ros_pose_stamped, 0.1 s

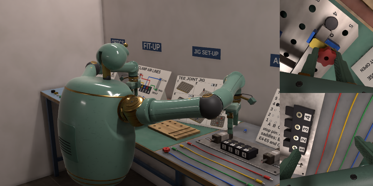R 479 -425 172, 0 -1 -100, -89 -45 0, 110. L 569 456 118, 0 0 -100, 94 33 0, 32. Base. Camera -697 -1320 707, 58 78 -25, 80 -60 -4
right_pose: {position: {x: 0.4792, y: -0.4248, z: 0.1718}, orientation: {x: 0.851, y: -0.524, z: 0.001, w: 0.003}}
right_gripper: {position: 0.1100}
left_pose: {position: {x: 0.5695, y: 0.4561, z: 0.1182}, orientation: {x: -0.577, y: -0.817, z: -0.002, w: 0.000}}
left_gripper: {position: 0.0316}
base: {forward: 0.0000, left: 0.0000, turn_left: 0.000}

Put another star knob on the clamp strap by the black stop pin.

right_pose: {position: {x: 0.4797, y: -0.4245, z: 0.1718}, orientation: {x: 0.851, y: -0.524, z: 0.000, w: 0.003}}
left_pose: {position: {x: 0.5699, y: 0.4562, z: 0.1157}, orientation: {x: -0.766, y: -0.643, z: -0.002, w: 0.000}}
left_gripper: {position: 0.0003}
